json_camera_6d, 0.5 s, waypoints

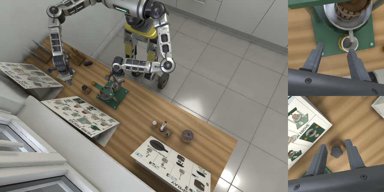R -508 -101 1121, -12 47 88, -44 -82 37, 36. L -188 -83 1140, -17 53 83, -55 -75 37, 47. Base. Camera 1128, -13 -35 -93
{"right": {"position": [-0.508, -0.101, 1.121], "rotation": [-0.887, 0.343, -0.308, -0.444, -0.816, 0.371], "gripper": 0.036}, "left": {"position": [-0.188, -0.083, 1.140], "rotation": [-0.815, 0.398, -0.421, -0.555, -0.747, 0.367], "gripper": 0.047}, "base": [0.000, 0.000, 0.000]}

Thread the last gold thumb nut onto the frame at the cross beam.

{"right": {"position": [-0.549, -0.089, 1.164], "rotation": [-0.767, 0.431, -0.475, -0.615, -0.704, 0.354], "gripper": 0.036}, "left": {"position": [-0.232, -0.120, 1.189], "rotation": [-0.593, 0.690, -0.414, -0.805, -0.508, 0.306], "gripper": 0.047}, "base": [0.000, 0.000, 0.000]}
